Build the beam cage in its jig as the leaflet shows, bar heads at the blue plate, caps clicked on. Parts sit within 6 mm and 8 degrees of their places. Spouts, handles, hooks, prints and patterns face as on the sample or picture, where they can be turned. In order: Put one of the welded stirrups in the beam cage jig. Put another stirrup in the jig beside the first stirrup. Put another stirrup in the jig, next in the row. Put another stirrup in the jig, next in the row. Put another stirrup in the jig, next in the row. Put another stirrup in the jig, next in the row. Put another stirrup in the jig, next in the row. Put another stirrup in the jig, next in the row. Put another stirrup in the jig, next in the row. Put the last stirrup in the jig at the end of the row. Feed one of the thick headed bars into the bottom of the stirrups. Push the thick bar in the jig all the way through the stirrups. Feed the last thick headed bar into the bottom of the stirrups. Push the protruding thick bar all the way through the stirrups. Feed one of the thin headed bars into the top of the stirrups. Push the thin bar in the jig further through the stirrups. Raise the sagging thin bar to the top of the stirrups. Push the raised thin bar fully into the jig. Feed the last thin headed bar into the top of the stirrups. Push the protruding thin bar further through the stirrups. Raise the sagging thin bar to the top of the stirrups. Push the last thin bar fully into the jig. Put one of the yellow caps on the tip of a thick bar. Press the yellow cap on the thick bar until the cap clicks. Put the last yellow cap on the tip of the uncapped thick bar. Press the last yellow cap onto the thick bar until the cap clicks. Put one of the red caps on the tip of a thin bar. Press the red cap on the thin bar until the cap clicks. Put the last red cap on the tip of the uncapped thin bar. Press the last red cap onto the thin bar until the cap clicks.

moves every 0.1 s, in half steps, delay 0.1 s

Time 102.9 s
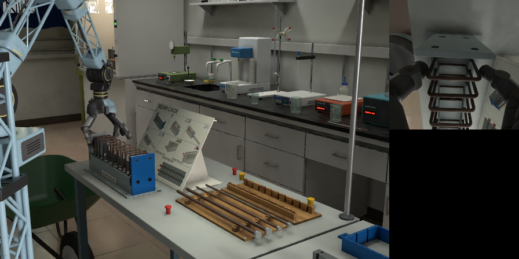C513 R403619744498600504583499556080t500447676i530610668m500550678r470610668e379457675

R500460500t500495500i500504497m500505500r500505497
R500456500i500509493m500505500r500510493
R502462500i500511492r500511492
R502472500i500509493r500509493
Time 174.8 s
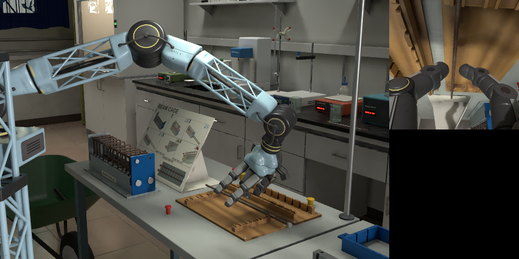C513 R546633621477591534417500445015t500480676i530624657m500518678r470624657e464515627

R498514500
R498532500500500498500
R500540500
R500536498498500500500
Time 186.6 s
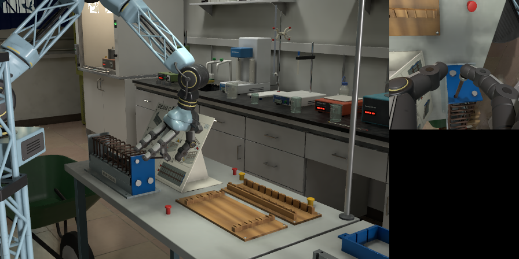C513 R480609647475596512418486445018t500478676i530623658m500520678r470624657e413465662

R463518555m500500501
R468514546
R474512537
R479510532
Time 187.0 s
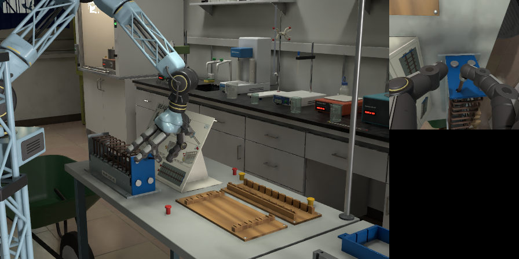C513 R472613658475596512418486445018t500478676i530623658m500520678r470624657e409464666

R485508527
R491504516
hold
hold
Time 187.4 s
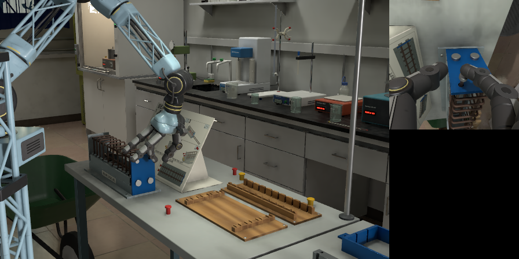C513 R469615663475596512418486445018t500478676i530623658m500520679r470624657e407464668

hold
R505482493
R506464489
R492448510496500501500
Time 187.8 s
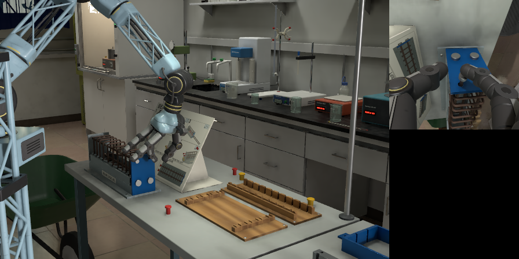C513 R470612662475596512418486445018t500478676i530623658m500520679r470624657e406462666

R472444537492500503500
R453462565492498503500
R443486577492498503500
R437498582492500503500
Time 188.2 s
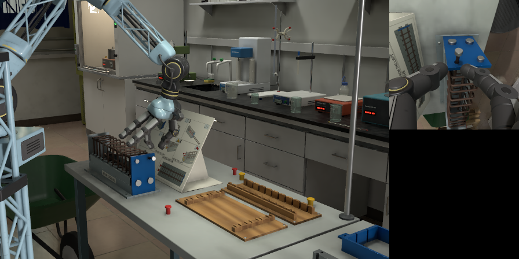C513 R465603669474596509418483445018t500478676i530623658m500520679r470624657e397458668

R437500582492500503500
R437500580492498503500
R439502582492498503500
R437502582492498503500
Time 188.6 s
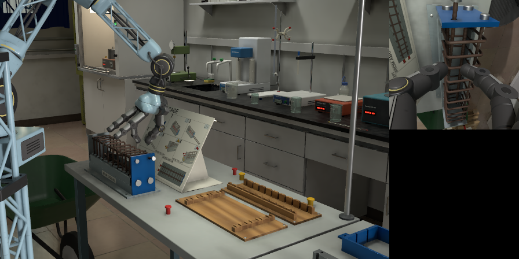C513 R450603689472596502419477446018t500478676i530623658m500520679r470624657e382459677

R437502582494498503500
R443504577494500503500
R448508572496500503500
R459512556498500502500
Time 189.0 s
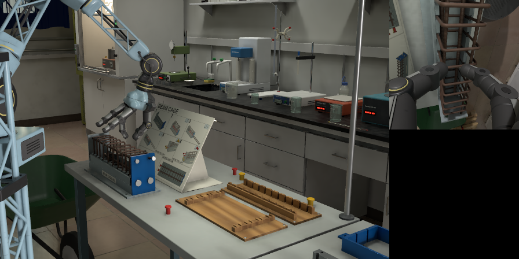C513 R436604706470595497420473447018t500478676i530623658m500520679r470624657e373461683

R474510537
R489506516
hold
hold
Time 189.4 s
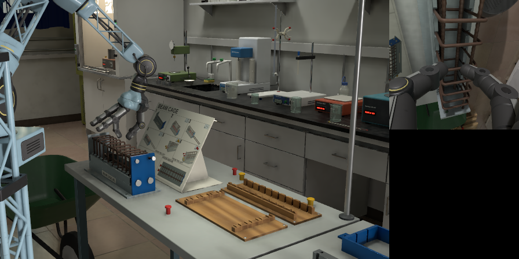C513 R432605713470595496420472447018t500478676i530623658m500520679r470624657e371462685

hold
R504512501497496496500
R509526503493494495500
R507538505491494494500
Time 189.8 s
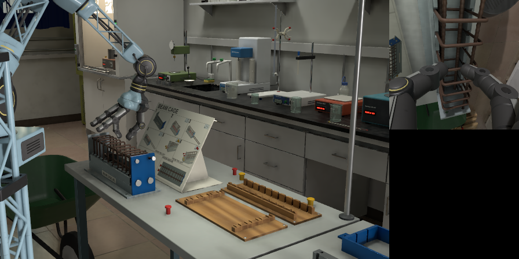C513 R432607713471596495421473446018t500478676i530623658m500520679r470624657e371464688

R505544505491496494500
R503546504491498494500
R500548502493500495500
R498544500495500495500
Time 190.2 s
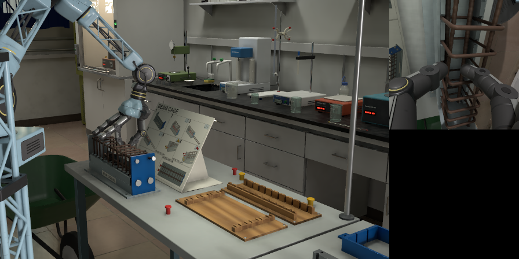C513 R433616714475596488421472446018t500478676i530623658m500520679r470624657e370470693

R498538498495500497500
R496532499
R495528497
R497514496
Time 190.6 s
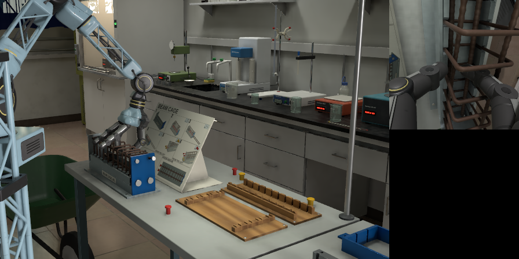C513 R433624713477596484420472447018t500478676i530623658m500520679r470624657e371476698

hold
hold
Rt500504500m500495500
Rt500505500m500494500
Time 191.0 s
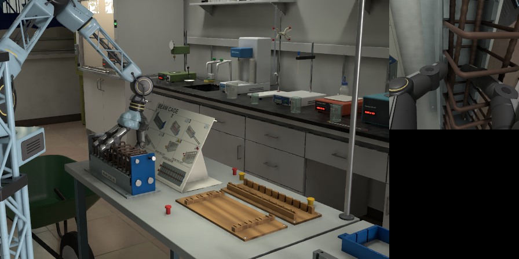C513 R432626713477596485420472446017t500479676i530623658m500519679r470624657e371477699

Rt500505500m500494500
Rt500505500m500494500
Rt500505500m500494500
Rt500505500m500493499
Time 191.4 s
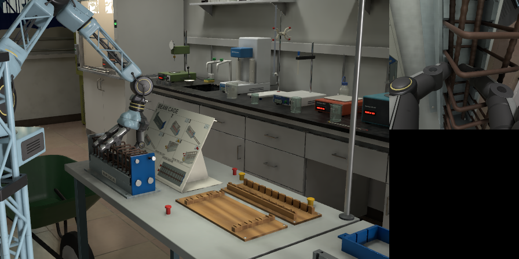C513 R432626713477596485420472446005t500484676i530623658m500513679r470624657e371477699

Rt500501500m500497499
Rt500505497i500500499m500490495r500499501
Rt500510495i500496503m500482491r500495504
Rt500514494i500493506m500478489r500491507
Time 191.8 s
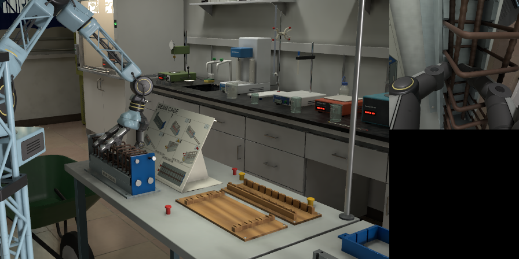C513 R432626713477596485420472446002t500486676i530620661m500511678r470623658e371477699

R500496498502500500500t500513494i500493506
R503490495504500501500i500494504r500492506
R503482493507500505500i500495504r500492506
R503478493512500508500i500495503r500492505
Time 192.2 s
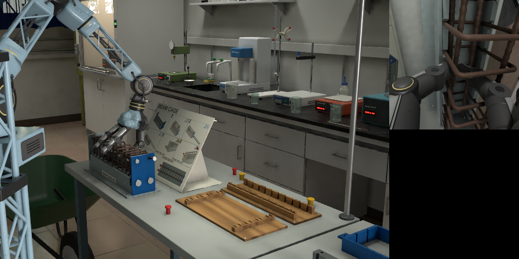C513 R433625712476596487420473446001t500487675i530611668m500511678r470614665e371476698

R503476493514500510500i500494504r500492505
R503474493514500512500i500495503r500492505
R503476495514500510500i500495503r500492505
R501482496512500508500r500492504
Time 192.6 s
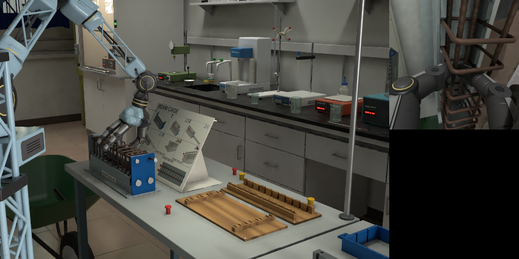C513 R433619711469595497423473443001t500487675i530605672m500511678r470603672e378469690

R500486498507500505500
Ri500498501r500496502
Ri500498501r500496502
R500500500
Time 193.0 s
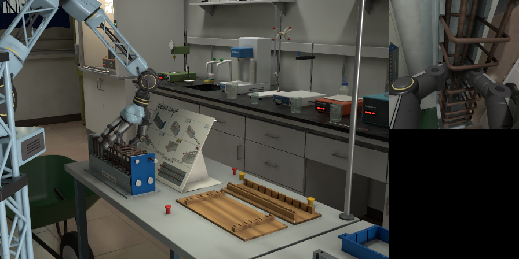C513 R433618711467594500423473442001t500487675i530602673m500511678r470597676e380468688

Ri500498501
R500498500
R500494502
R499492506
R496494511i500498501
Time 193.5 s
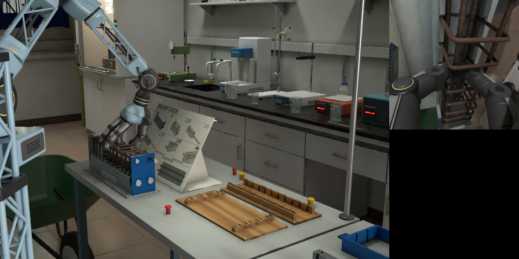C513 R433617711467594500423473442001t500487675i530601674m500511678r470595677e380468688

R492500514
R490504514
R492502512
hold
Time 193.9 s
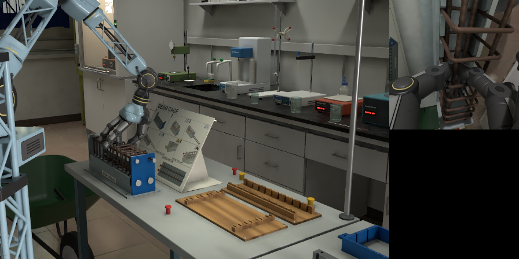C513 R432617714467594500423473442001t500487675i530599675m500511678r470595677e379468689

hold
R500500500
hold
Rt500506498m500489496
Rt500499500m500499500
Rm500501500
Rt500499500
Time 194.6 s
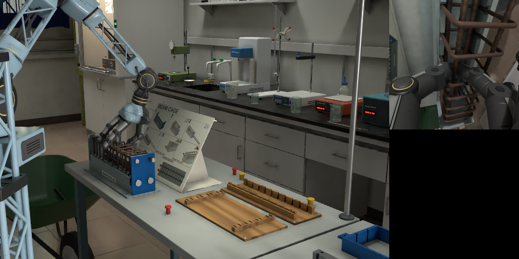C513 R431617715467594500423473442002t500486675i530599675m500512679r470595677e378468689

Rm500500499
Rt500499499m500501499
Rt500495499i500502499m500505499r500502499
Rt500491500i500513492m500508499r500516491
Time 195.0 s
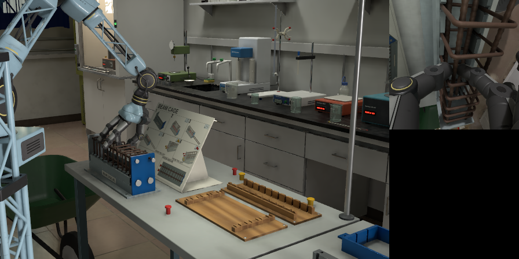C513 R431617715467594500423473442006t500485675i530599675m500514678r470595677e378468689

Ri500515490m500506500r500519489
Rt500496501i500515490r500519488
R502488498t500500501i500514489r500515489
R501466496i500511491r500512491
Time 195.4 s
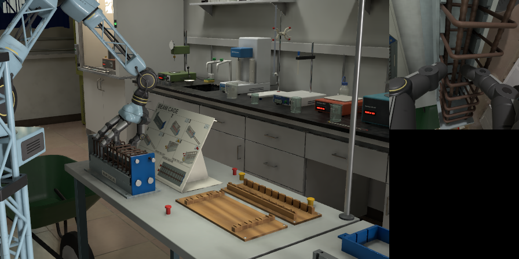C513 R431617715467594500423473442019t500477675i530613666m500520678r470612667e378468689

R509448484504500499500i500508494
R524440465506502499500r500504496
R542452442510502498500i500502499
R556476425514504498500r500501499
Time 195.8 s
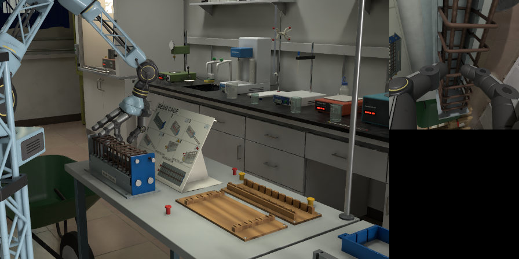C513 R434608711467594503423475442018t500478676i530624657m500520678r470624658e377462683

R562494414516504497500r500505496
R565500411516504497500r500505496
R565500411516504497500i500501499
R564498413516504497500
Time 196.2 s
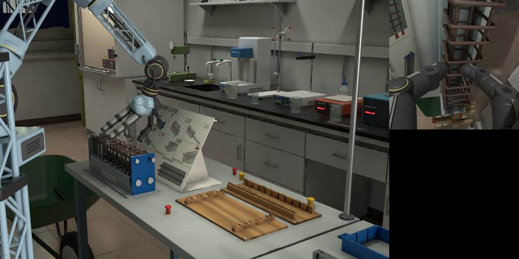C513 R447605694469594514421483442018t500478676i530623658m500520678r470624657e387457672

R564498413516504497500i500502498
R563498411516504497500
R563500411515504495500
R563500411515504495500
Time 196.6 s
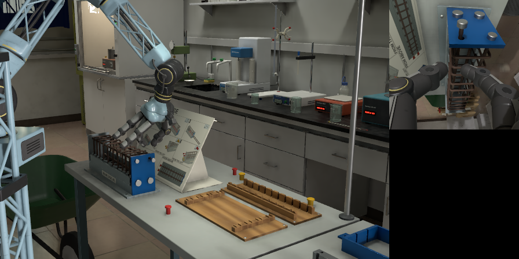C513 R461604675471592527419491442018t500478676i530623659m500520678r470623658e401456662

R554518425514504498500
R536550453510504498500
R513564483506502499500
R495550507
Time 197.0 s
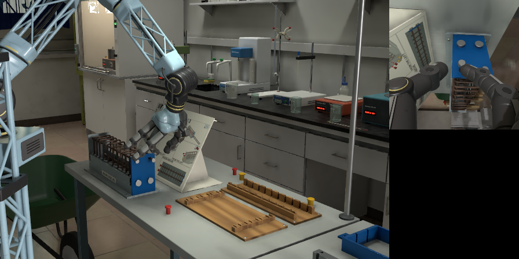C513 R472611659474589537417499444018t500478676i530623659m500520678r470623658e418463654

R483528521
R481512528
R484502523
hold
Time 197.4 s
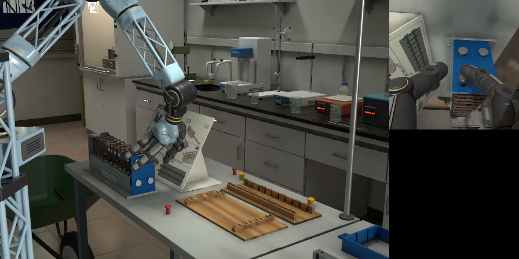C513 R469617664474589538417500444018t500478676i530623659m500520678r470623658e417464656

hold
R500500500
hold
hold
R496500509
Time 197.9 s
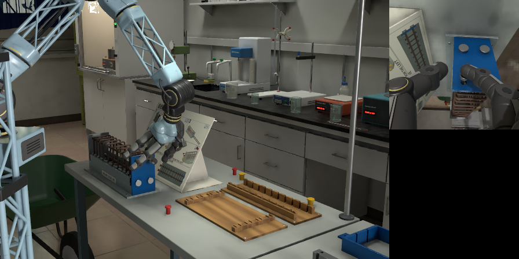C513 R469617664475589538417500444018t500478676i530623659m500520678r470623658e417464656

R489500516
R485500519
R489500516
R492500514
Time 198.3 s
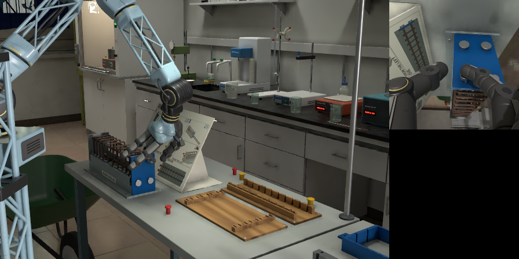C513 R467617667475589538417500444018t500478676i530623659m500520678r470623658e415463657

R494500509m500499501
hold
hold
Rm500501500
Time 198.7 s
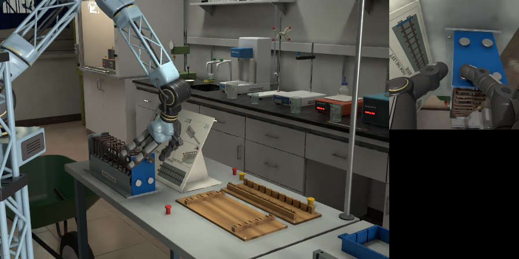C513 R466617668475589537417500444017t500478676i530623659m500519678r470623658e414463658

hold
R498500502t500499500m500502500
R510494488502500498500t500496500m500506501
R521490472501496496500t500492500m500510501
R530490464503484491500t500493500m500508500
R533492470505472483500m500504500
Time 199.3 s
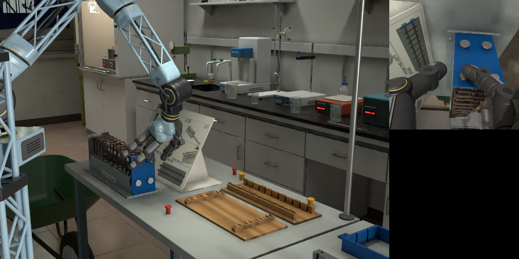C513 R468616666476589537418502443025t500475676i530623659m500523679r470623658e415463656

R540494475508462476500
R550492475509452470500
R564494472508444466500
R573496475507438462500
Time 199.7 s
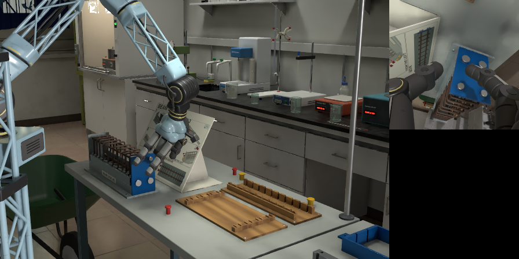C513 R477614660480591536439517423034t500471676i530623659m500528678r470623658e419462651

R577498476507436460500
R578498480505434460500
R580500482503432461500
R578502484501432461500
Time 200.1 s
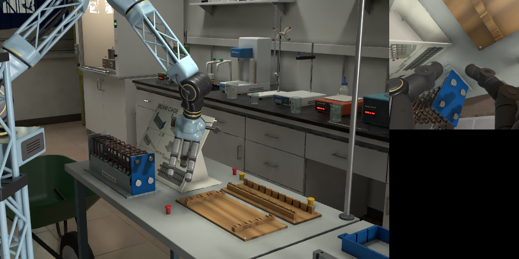C513 R494614654489594534489532406034t500471676i530623659m500528678r470623658e424463645

R578502484500434464500
R579500486498434464500
R579500486495432462500
R579502486493432463500
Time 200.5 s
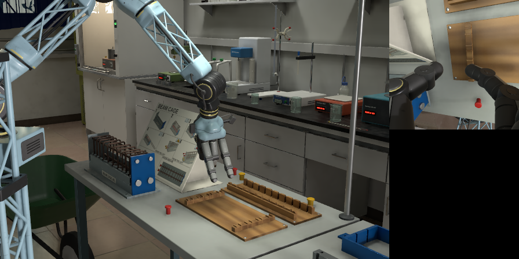C513 R512614651498595530546528415034t500471676i530623659m500528678r470623658e431467639

R579502488492432465500
R579504488490432465500
R579504488490432465500
R579504488488432468500
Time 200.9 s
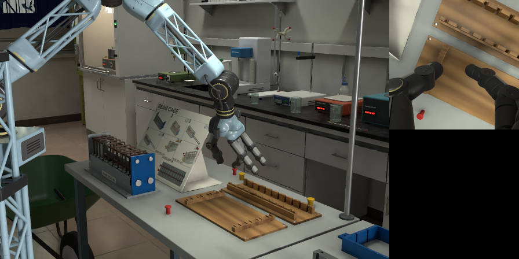C513 R529615648508596526587506451034t500471676i530623659m500528678r470623658e437471633

R579504488484430468500
R579504490482430469500
R579502488482432469500
R579502486480432469500
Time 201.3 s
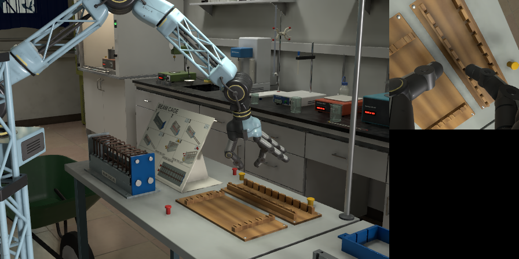C513 R547616646517596523598482503034t500471676i530623659m500528678r470623658e444477628

R579502486479432471500
R579502486477434472500
R578504484475434472500
R577504486473432472500
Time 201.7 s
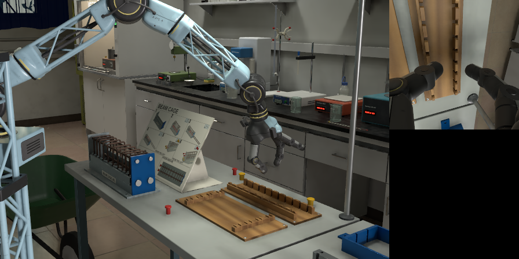C513 R565616642526595519578468554034t500471676i530623659m500528678r470623658e451485622

R579508486471434473500
R577512486469434473500
R571518489469438477500e527554491
R565522490472442479500e527556493
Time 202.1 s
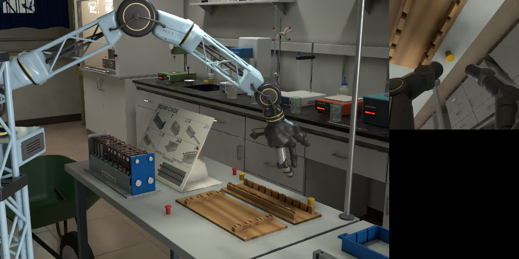C513 R584618639537592514527475593034t500471676i530623659m500528678r470623658e459499617

R554526494474450480500e523550494
R541528493477460484500
R528530495479466487500
R518532499484472489500
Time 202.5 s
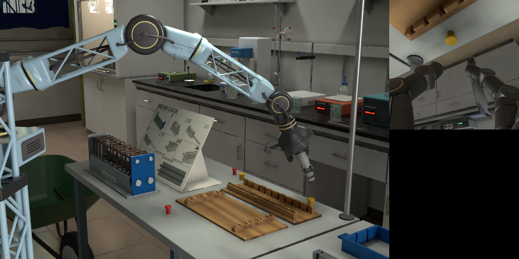C513 R595623637542590512494490599034t500471676i530623659m500528678r470623658e463508616

R510536498488482492500
R502538500495492495500
R500524502
R498508500500500500500
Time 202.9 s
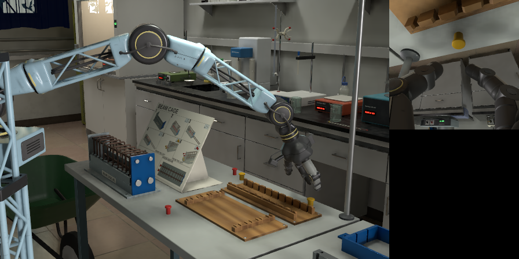C513 R597631637546588510478500598034t500471676i530623659m500528678r470623658e465514616

R498498500
hold
R500502502
R498514502
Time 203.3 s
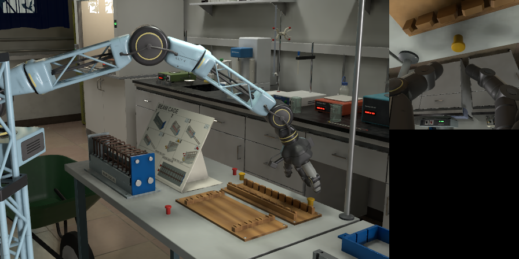C513 R597632637546588510478500598034t500471676i530623659m500528678r470623658e465514616

R495528505
R495536507
R495536507
R496534503
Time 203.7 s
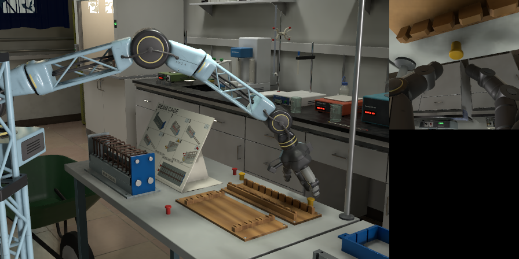C513 R597638638546588510478500598034t500471676i530623659m500528678r470623658e466518617

R498532500
R500528500
R500524500
hold
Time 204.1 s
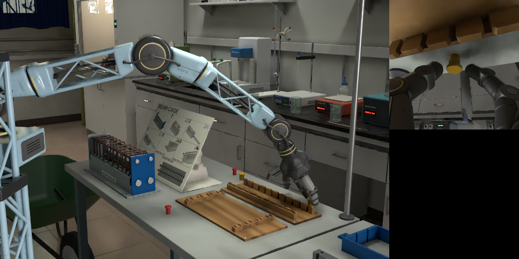C513 R596645639546588510478500598034t500471676i530623659m500528678r470623658e468523617

R500504498
hold
R498500500
hold
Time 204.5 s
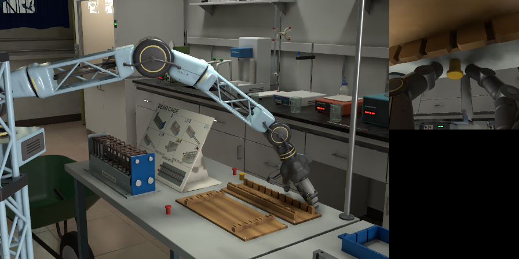C513 R596646638546588510478500598034t500471676i530623659m500528678r470623658e468523617

hold
Rt500504500i500502498m500496500
Rt500506500m500494500
Rm500494500
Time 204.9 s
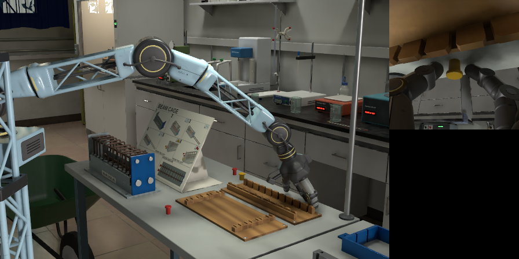C513 R596646639546588510478500598031t500472676i530623659m500526679r470623658e468523617

Rt500506500m500494500
Rt500506500m500494500
Rt500506500m500494500
Rt500501500m500497499r500501499
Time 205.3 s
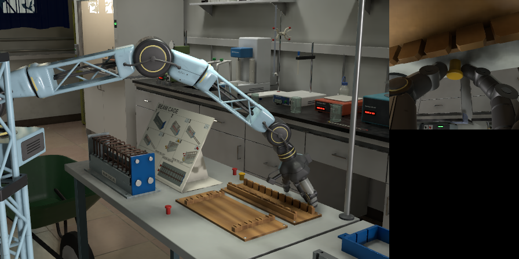C513 R596646639546588510478500598018t500478676i530622659m500520679r470623658e468523617

Rt500503499i500500499m500494498r500499501
R500486500i500498502r500497503
R500466500t500505498i500497502m500494498r500496503
R498440500498498498500i500499501r500496503
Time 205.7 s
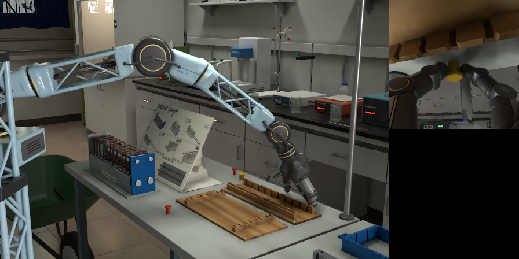C513 R597645639546588510478500598015t500479676i530619662m500518678r470621660e468522617

R494424501493494497500i500499500r500497503
R487404506487490496500t500504499i500501499m500494498r500494504
R476388512481486497500
R463378519479484498500i500496503
